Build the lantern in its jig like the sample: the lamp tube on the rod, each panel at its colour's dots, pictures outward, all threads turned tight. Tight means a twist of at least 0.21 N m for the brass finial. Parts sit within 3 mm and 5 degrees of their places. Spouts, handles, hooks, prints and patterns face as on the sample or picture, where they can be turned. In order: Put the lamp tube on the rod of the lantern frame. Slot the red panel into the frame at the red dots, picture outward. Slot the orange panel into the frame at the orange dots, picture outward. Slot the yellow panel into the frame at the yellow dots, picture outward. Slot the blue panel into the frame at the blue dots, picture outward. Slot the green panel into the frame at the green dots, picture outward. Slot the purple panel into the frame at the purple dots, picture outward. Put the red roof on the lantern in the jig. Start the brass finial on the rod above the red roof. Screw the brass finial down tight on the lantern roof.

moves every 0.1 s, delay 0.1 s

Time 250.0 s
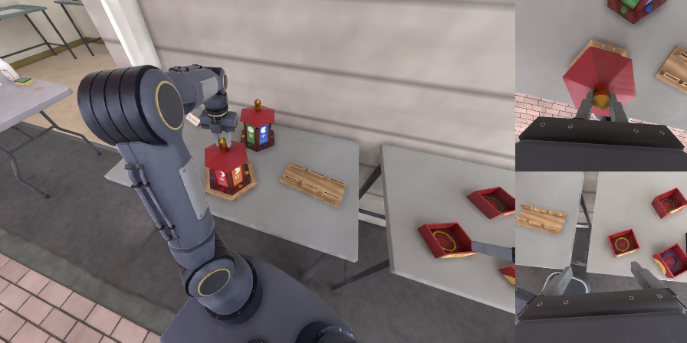C551 R628600281507586550599500485110e569533198 L468617378501600500597499476029e461533304

L499500501501558500500
L499500501501558500500
L499500501501557500500
L499500501501558500500e499500500
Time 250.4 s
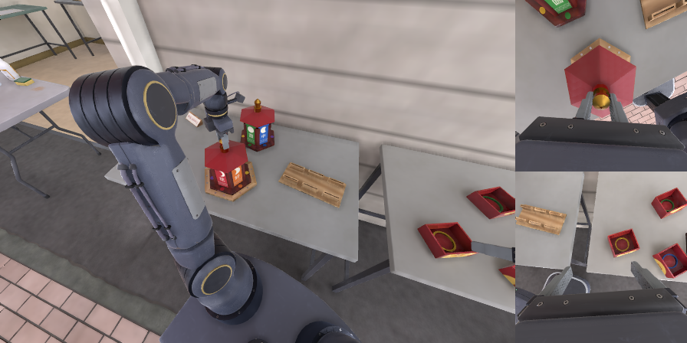C551 R628600281507586550599500485110e569533198 L468617378501600500538500408029e457533304

L499500501501558500500
L500500500501557500500
L500500500501557500500
L500500500501557500500
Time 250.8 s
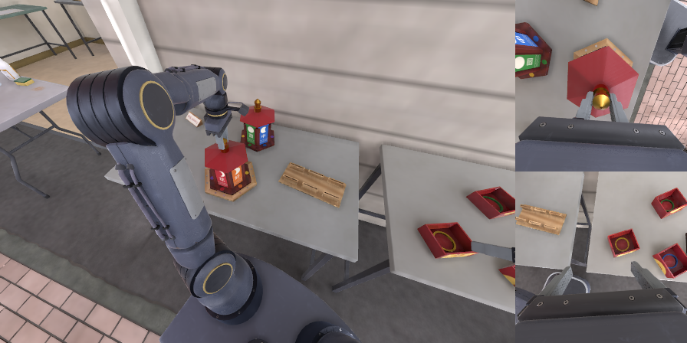C551 R629600281507586550599500485110e569533198 L468617378501600500457500410029e457534305

L499500500501558500510
L499500500501558500500
L499500500501553500500
L499500500501535500500
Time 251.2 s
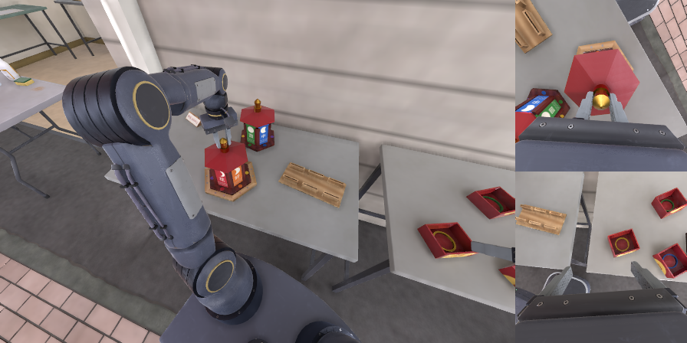C551 R628600281507586550599500485110e569533198 L468617378500600500405500470033e455534305

L499500500501514500500
hold
hold
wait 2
L500499499500477500500
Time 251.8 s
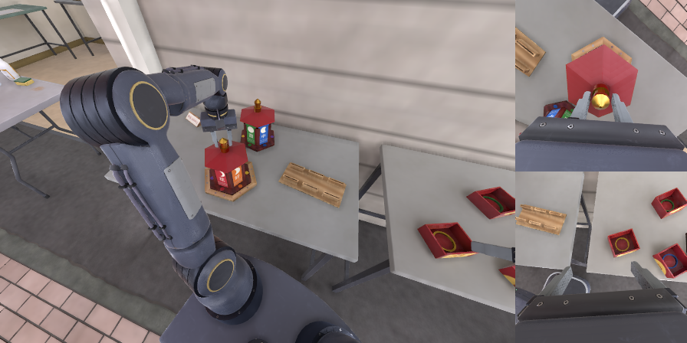C551 R628600281507586550599500485110e569533198 L468618378500600501402500482039e455534305

L500499499500453499500
L500499499500443499500
L499500499500443500500
L500500499500443500500e507499499
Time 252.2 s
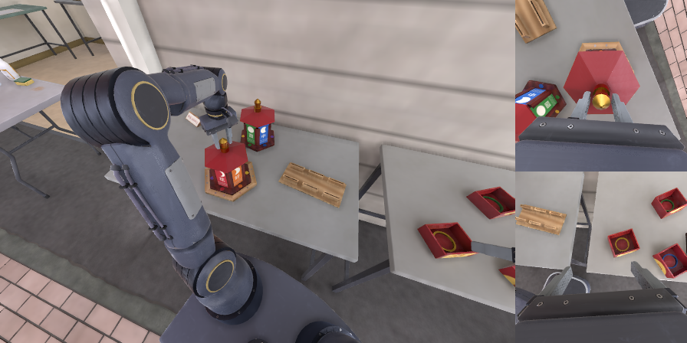C551 R629600281507586550599500485110e569533198 L468617378501600501431501427039e455534304

L500500499500442500500
L500499499500441499500
L499499499500442499500
L499499499500443500500
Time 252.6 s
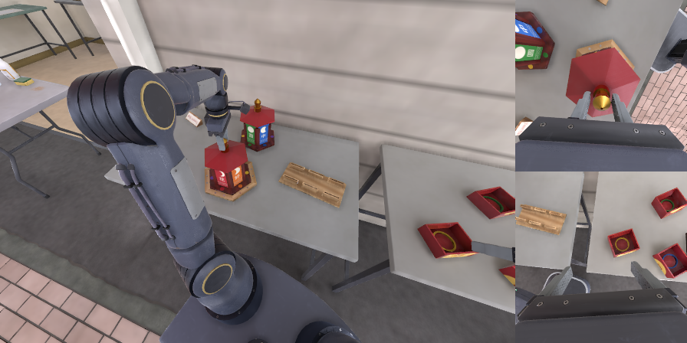C551 R628600281507586550599500485110e569533198 L468617378501600501508501400039e458533304

L499499499500442500500
L500499499500442500500
L500500499500443499500
L500500499500442499500e509499500
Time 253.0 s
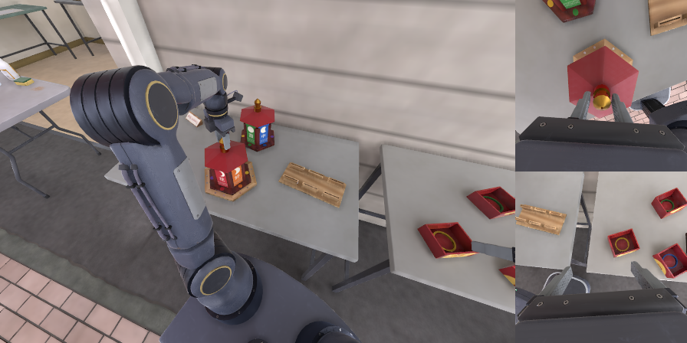C551 R628600281507586550599500485110e569533198 L468617378500600501580500439039e459533304

L499499499500443500500
L500499499500442500500
L499499499500442499500
L500500499500443499500
